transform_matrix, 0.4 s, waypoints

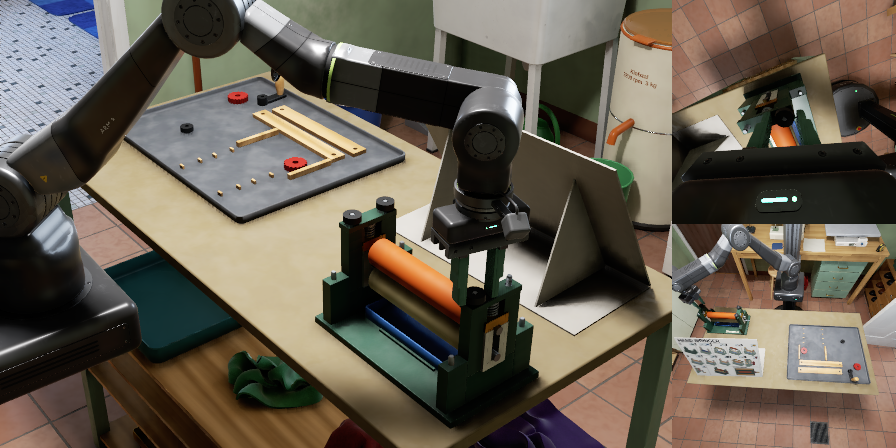R 443 -560 186, 0 0 -100, -97 24 0, 35. Base. Camera -288 -1275 890, 50 70 -51, 81 -59 -1
matrix: -0.237 -0.972 0.000 0.443 -0.972 0.237 0.002 -0.560 -0.002 0.001 -1.000 0.186; gripper: 0.035
base: 0.000 0.000 0.000

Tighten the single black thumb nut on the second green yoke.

matrix: -0.239 -0.971 -0.001 0.442 -0.971 0.239 0.003 -0.560 -0.002 0.001 -1.000 0.185; gripper: 0.000
